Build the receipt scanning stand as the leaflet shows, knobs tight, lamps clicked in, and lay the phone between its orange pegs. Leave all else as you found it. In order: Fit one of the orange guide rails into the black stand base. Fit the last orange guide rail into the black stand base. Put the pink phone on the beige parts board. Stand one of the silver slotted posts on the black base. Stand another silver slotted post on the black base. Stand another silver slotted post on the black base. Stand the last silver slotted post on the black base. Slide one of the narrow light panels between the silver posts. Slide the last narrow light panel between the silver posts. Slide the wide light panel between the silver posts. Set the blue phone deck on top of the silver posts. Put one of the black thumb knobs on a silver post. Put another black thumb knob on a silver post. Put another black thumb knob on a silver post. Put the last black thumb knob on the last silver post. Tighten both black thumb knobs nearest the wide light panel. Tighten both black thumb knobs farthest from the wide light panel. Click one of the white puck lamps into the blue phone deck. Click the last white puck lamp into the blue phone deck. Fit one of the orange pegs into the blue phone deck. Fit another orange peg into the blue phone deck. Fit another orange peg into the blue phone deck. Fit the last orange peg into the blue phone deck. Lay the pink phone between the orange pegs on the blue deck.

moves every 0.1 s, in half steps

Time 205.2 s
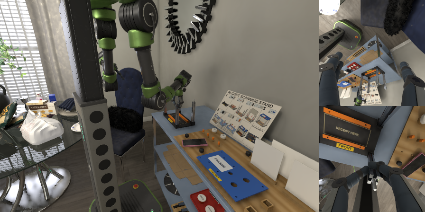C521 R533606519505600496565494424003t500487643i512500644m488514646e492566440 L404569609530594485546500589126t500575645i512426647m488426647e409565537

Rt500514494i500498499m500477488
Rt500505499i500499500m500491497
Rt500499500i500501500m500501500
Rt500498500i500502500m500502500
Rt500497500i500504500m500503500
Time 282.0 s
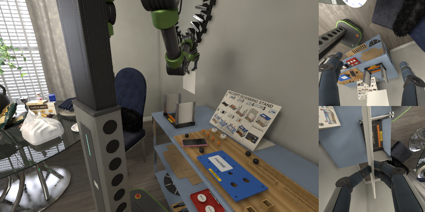C521 R558547555481597518404486475000t500492644i512507646m488507646e524526465 L395552576532594490530500595126t500575645i512426647m488426647e411548505

R477510545501476501500
R489520520
R496522507
R500522500
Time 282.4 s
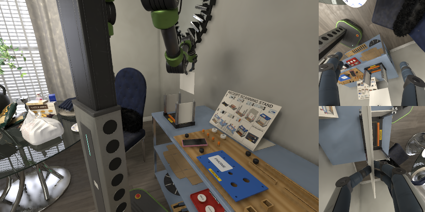C521 R556549560479596517407486467000t500492644i512507646m488507646e523524468 L395552576532594490530500595126t500575645i512426647m488426647e412548505

R500520497
R500518497
R498516496
R500512497
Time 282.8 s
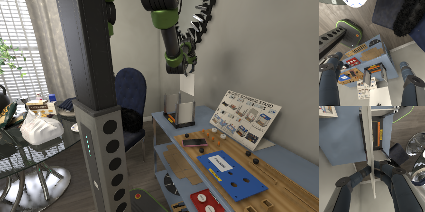C521 R556552560479596517407486467000t500492644i512507646m488507646e523525467 L395552576532594490530500595126t500575645i512426647m488426647e411548505

R500508494
hold
hold
hold
R500498497
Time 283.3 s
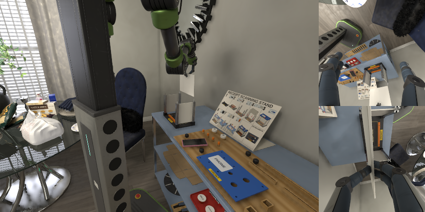C521 R556554560479596517407486467000t500492644i512507646m488507646e523525467 L395552576532594490530500595126t500575645i512426647m488426647e411548505

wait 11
R501498493
hold
hold
hold
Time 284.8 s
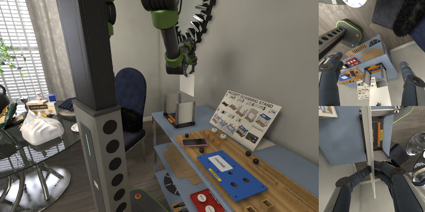C521 R556554559479596517407486467000t500492644i512507646m488507646e523525467 L395552576532594490530500595126t500575645i512426647m488426647e411548505

hold
R501502496
R504506496499500501500
R504510496
R501510496
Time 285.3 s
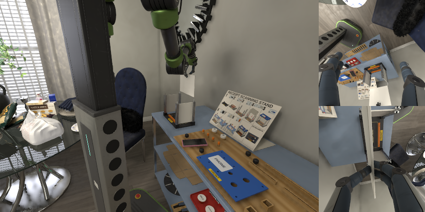C521 R557555559479596517407485467000t500492644i512507646m488507646e523525467 L395552576532594490530500595126t500575645i512426647m488426647e411548505

R501514496
R498518496
R500520497
R500518497
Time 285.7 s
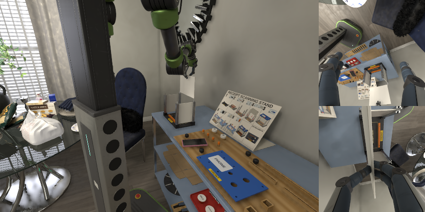C521 R557557559479596516407485467000t500492644i512507646m488507646e523526466 L395552576532594490530500595126t500575645i512426647m488426647e411548505

R500516497
R501512496
hold
hold
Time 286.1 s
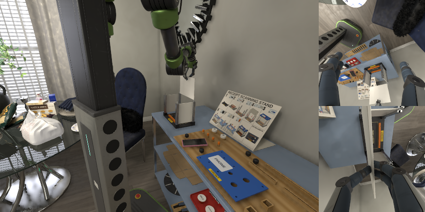C521 R557560559479596516407485467000t500492644i512507646m488507646e523526466 L395552576532594490530500595126t500575645i512426647m488426647e411548505

Rt500520489i500479489m500481490
R498498496
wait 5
R499498499
hold
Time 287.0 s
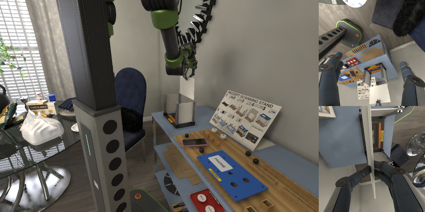C521 R556560559479596516407485467000t500492644i512507646m488507646e523526466 L395552576532594490530500595126t500575645i512426647m488426647e411548505

hold
R499498499
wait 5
R501498496
R501500496
R501504496
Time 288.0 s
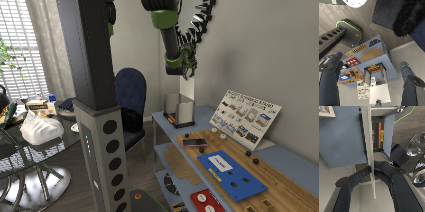C521 R556560559479596517407485467000t500492644i512507646m488507646e523526466 L395552576532594490530500595126t500575645i512426647m488426647e411548505

R500508494
R500508497
hold
R499504499
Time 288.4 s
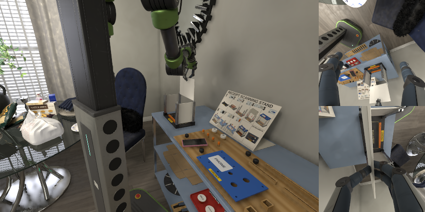C521 R556562559479596516407485467000t500492644i512507646m488507646e523527466 L395552576532594490530500595126t500575645i512426647m488426647e411548505

R500504497
R500506497
R498508496
R500508494503502500500
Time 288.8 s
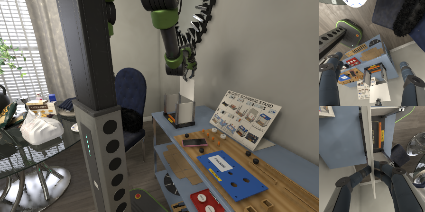C521 R556563560479596516407485467000t500492644i512507646m488507646e523527465 L395552576532594490530500595126t500575645i512426647m488426647e411548505

R501508493
hold
R501500493501500501500
hold
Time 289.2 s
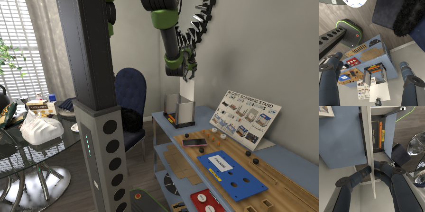C521 R556564559479596518406485468000t500492644i512507646m488507646e522528464 L395552576532594490530500595126t500575645i512426647m488426647e411548505

hold
hold
R501510493503500500500
R503522491504500501500
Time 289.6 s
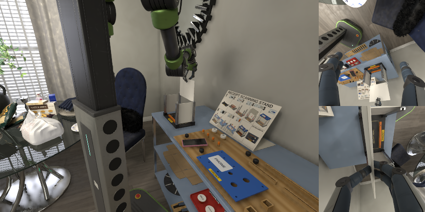C521 R557564559478596518407485467000t500492644i512507646m488507646e522528464 L395552576532594490530500595126t500575645i512426647m488426647e411548505

R501540490
R501554493
R498570496
R500582497
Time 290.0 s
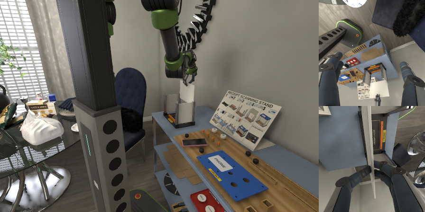C521 R557573558478596519407485467000t500492644i512507646m488507646e522530462 L395552576532594490530500595126t500575645i512426647m488426647e411548505

R500590497
R498594496
R498592496
R498588496
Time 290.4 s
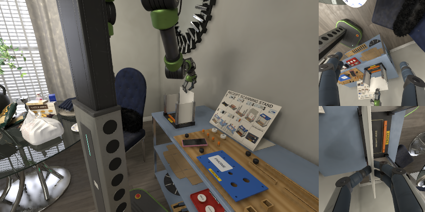C521 R557588558478596519407485467000t500492644i512507646m488507646e522531461 L395552576532594490530500595126t500575645i512426647m488426647e411548505

R498582496
R500574497
R500562497t500520490i500479488m500480490
R500548497
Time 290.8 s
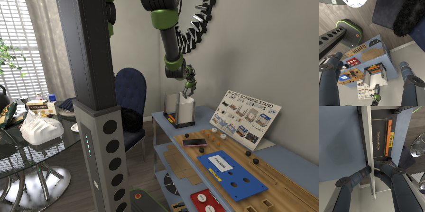C521 R557599558478596519407485467000t500492644i512507646m488507646e522530462 L395552576532594490530500595126t500575645i512426647m488426647e411548505

R501534496
R501522496
hold
hold
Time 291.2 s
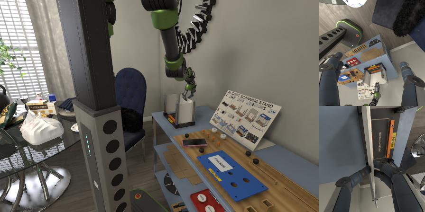C521 R557603558478596519407485467000t500492644i512507646m488507646e522529462 L395552576532594490530500595126t500575645i512426647m488426647e411548505

R498500496
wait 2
Rt500511495i500489495m500490495
R500500497t500499500i500499500m500499500
Rt500498500i500501500m500501500
Rt500498500i500503500m500503500
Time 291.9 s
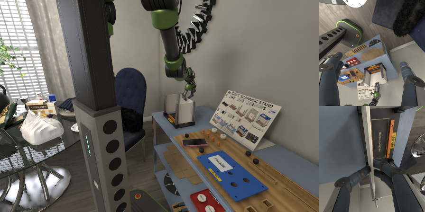C521 R557603558478596519407485467002t500490645i512508646m488509646e522529462 L395552576532594490530500595126t500575645i512426647m488426647e411548505

Rt500497500i500504500m500504500
R500500497t500492500i500509500m500509500
Rt500489500i500511500m500511500
hold
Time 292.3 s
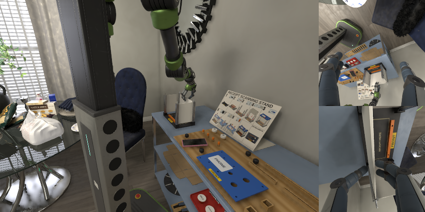C521 R557604558478596519407485467020t500481645i512518646m488518646e522529463 L395552576532594490530500595126t500575645i512426647m488426647e411548505

hold
hold
hold
hold
R500464497t500491500i500510500m500510500
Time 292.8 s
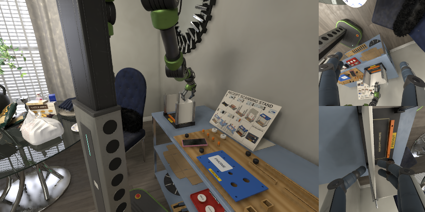C521 R557604558478596519407485467026t500478645i512521646m488521646e522529463 L395552576532594490530500595126t500575645i512426647m488426647e411548505

R501430493500502500500t500482500i500518500m500518500
R505394477500512500500t500476500i500524500m500524500
R510384454499526499500t500474500i500527500m500526500
R517404417497548497500t500473500i500527500m500527500
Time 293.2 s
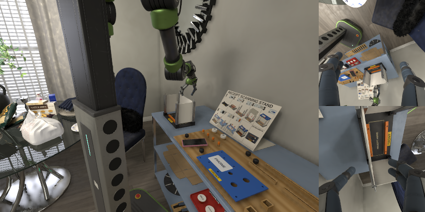C521 R558589555480596521404486474084t500449645i512550647m488550647e521532459 L395552576532594490530500595126t500575645i512426647m488426647e411548505

R525434386497568497500i500522500m500522500
R531466362496582499500t500487500
R535484352496588499500
R538494349493590499500
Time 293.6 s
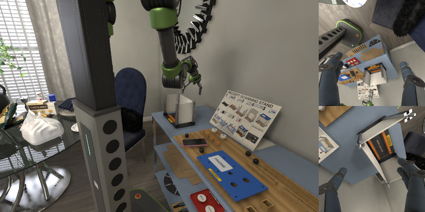C521 R562583535491596526402486515118t500432646i512567647m488567647e517540447 L395552576532594490530500595126t500575645i512426647m488426647e411548505

R539498347493590499500
R538500349492590500500
R538500349492592500500
R538500349494590500500
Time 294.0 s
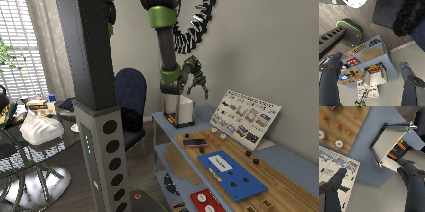C521 R569583513503597524420487559118t500431646i512567647m488567647e515545436 L395552576532594490530500595126t500575645i512426647m488426647e411548506

R539500347496588499500
R537502346504582493500
R537502343512576487500
R536502342518572484500
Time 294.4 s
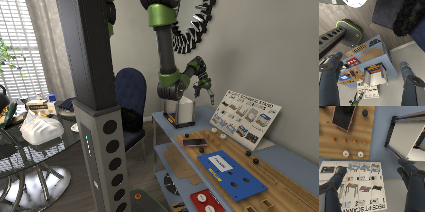C521 R575583490516596524452487587118t500431646i512567647m488567647e512548424 L395552576532594490530500595126t500575645i512426647m488426647e411548506

R536502342521570481500
R535504343521572484500
R533510345521574487500
R529516346522578491500
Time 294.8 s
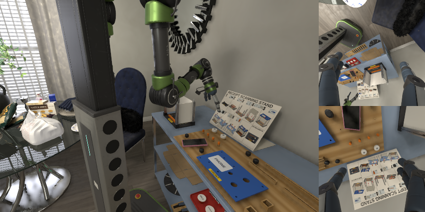C521 R581584466533591525486479597118t500431646i512567647m488567647e504551410 L395552576532594490530500595126t500575645i512426647m488426647e411548506

R526524346522580494500
R523530349523582496500
R519536354523584499500
R515542361523586502500
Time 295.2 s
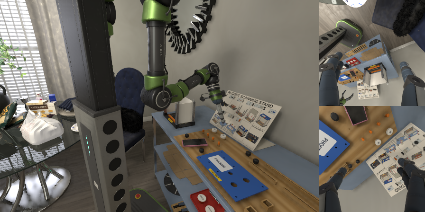C521 R585588443545587519527466590118t500431646i512567647m488567647e495551402 L395552576532594490530500595126t500575645i512426647m488426647e411548506

R511548365523588505500
R513554372521588506500
R516556378523588508500
R523562385522586509500
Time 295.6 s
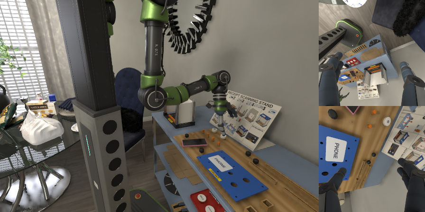C521 R587596424548587508565458563118t500431646i512567647m488567647e491550403 L395552576532594490530500595126t500575645i512426647m488426647e411548506

R528566389522586512500
R529570390520586513500
R529574390520588516500
R528574389519586518500
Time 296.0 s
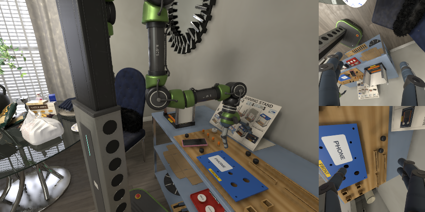C521 R592608407543590497588459522118t500431646i512567647m488567647e496551406 L395552576532594490530500595126t500575645i512426647m488426647e411548506

R523574390518586519500
R517566400518586519500
R508556412520586519500
R502546425520586519500
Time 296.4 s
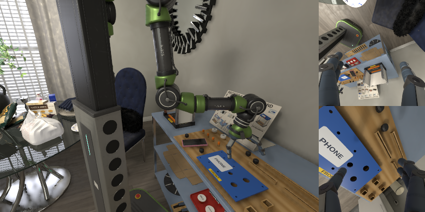C521 R594618392530595490592469476118t500431646i512567647m488567647e508551405 L395552576532594490530500595126t500575645i512426647m488426647e411548506

R494540434522586518500
R485536440522584521500
R478534444521584522500
R470532447523582525500
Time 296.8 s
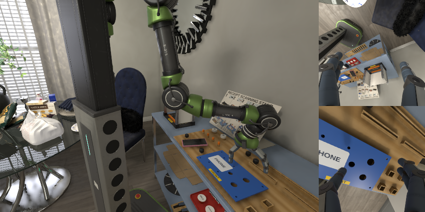C521 R593623383517598490577481439118t500431646i512567647m488567647e515550402 L395552576532594490530500595126t500575645i512426647m488426647e411548506

R463530452522580526500
R463528454521574522500
R468528459515566517500
R479532467510552510500
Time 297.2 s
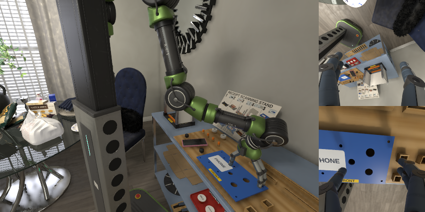C521 R587629376501600498544498410118t500431646i512567647m488567647e519549397 L395552576532594490530500595126t500575645i512426647m488426647e411548506

R488534478507538504500
R494532489
R497526494500512500500
R499518499
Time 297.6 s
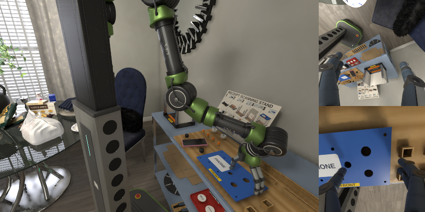C521 R585633374499600500532500405118t500431646i512567647m488567647e520548396 L395552576532594490530500595126t500575645i512426647m488426647e411548506

R500512500
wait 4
R499500499
hold
hold
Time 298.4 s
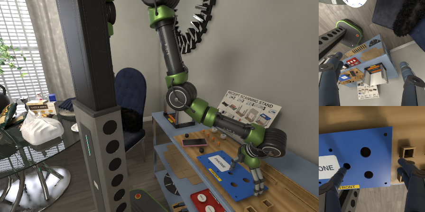C521 R586635374500600500531500405118t500431646i512567647m488567647e520548395 L395552576532594490530500595126t500575645i512426647m488426647e411548506

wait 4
R500500500
R499500501
hold
hold
R499500499
hold
hold
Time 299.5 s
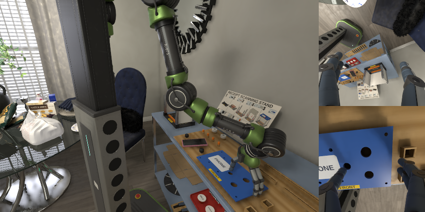C521 R585635374500600500531500405118t500431646i512567647m488567647e520548396 L395552576532594490530500595126t500575645i512426647m488426647e411548506

R500510500
R499520501
R499526501
R499526501
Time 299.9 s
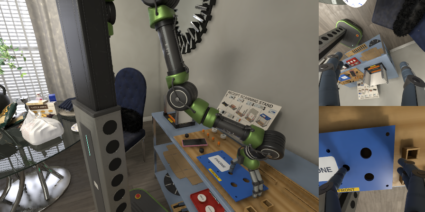C521 R585638375500600500531500405118t500431646i512567647m488567647e521548395 L395552576532594490530500595126t500575645i512426647m488426647e411548506

R499524499
R499520499
R499516499
R499512499
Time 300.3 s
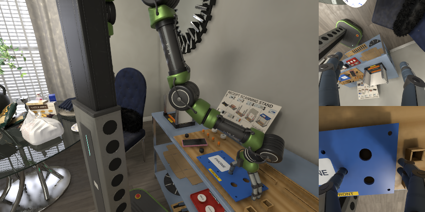C521 R585641375500600500531500405118t500431646i512567647m488567647e523547394 L395552576532594490530500595126t500575645i512426647m488426647e411548506

hold
hold
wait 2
Rt500505500i500496500m500496500
hold
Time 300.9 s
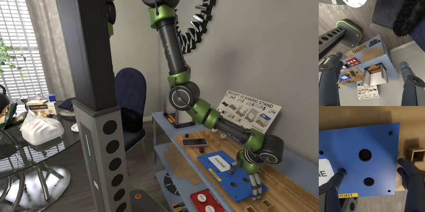C521 R585642375500600500531500405118t500432646i512567647m488567647e523547394 L395552576532594490530500595126t500575645i512426647m488426647e411548506

Rt500505500i500496500m500496500
Rt500499500i500496500m500496500
hold
Rt500506501
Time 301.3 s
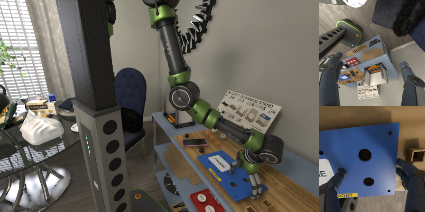C521 R585642374500600500531500405110t500434645i512561647m488561647e523547394 L395552576532594490530500595126t500575645i512426647m488426647e411548506

Rt500520503i500491502m500491502
Rt500531501i500482502m500482502
Rt500532501i500477502m500477502
Rt500530500i500474502m500474502
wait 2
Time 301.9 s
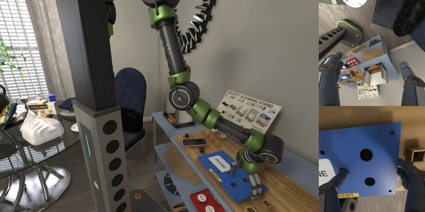C521 R585642375500600500531500405105t500440646i512562647m488562647e523547394 L395552576532594490530500595126t500575645i512426647m488426647e411548506

R497470509
R494438521
R487410549
R480392571
